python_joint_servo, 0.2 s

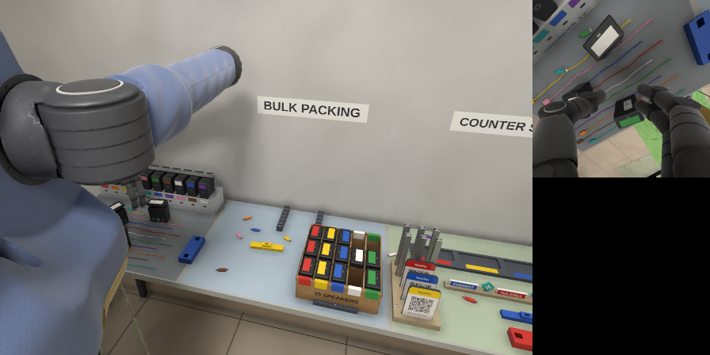R joints 87 13 -112 94 -68 -3 -46, 705 61 165, -2 0 -100, -79 -61 1, 49, tips 0 -37 176, 15 35 178, -15 35 178. Torso joints 921. Base. Camera -378 -494 923, 86 4 -51, 4 -100 -1
arm.servo_j([1.527, 0.223, -1.949, 1.647, -1.186, -0.060, -0.811])
arm.gripper.move(0.049)
arm.move_thumb(0.000, -0.037, 0.176)
arm.move_index(0.015, 0.035, 0.178)
arm.move_middle(-0.015, 0.035, 0.178)
torso.move(0.921)
base.move(0.000, 0.000, 0.000)

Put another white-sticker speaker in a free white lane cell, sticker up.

arm.servo_j([1.530, 0.118, -1.955, 1.530, -1.172, -0.024, -0.984])
arm.gripper.move(0.050)
